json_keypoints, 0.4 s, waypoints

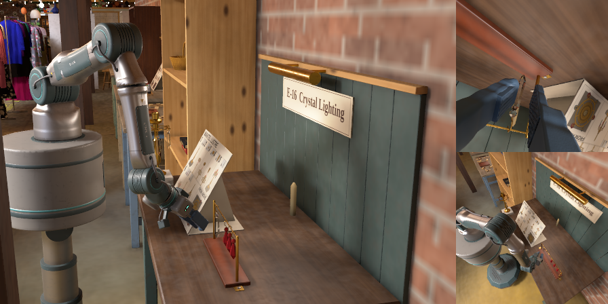R 344 -424 94, 69 21 -69, -28 96 1, 20. Base. Camera -264 -1781 681, 45 86 -24, 89 -46 0
{"arm": {"points": [261.2, -449.4, 176.3, 350.1, -442.7, 93.6, 338.9, -404.7, 94.1]}, "base": [0.0, 0.0, 0.000]}

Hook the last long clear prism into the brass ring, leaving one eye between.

{"arm": {"points": [261.0, -456.4, 173.8, 350.9, -451.1, 92.0, 340.0, -413.1, 92.0]}}
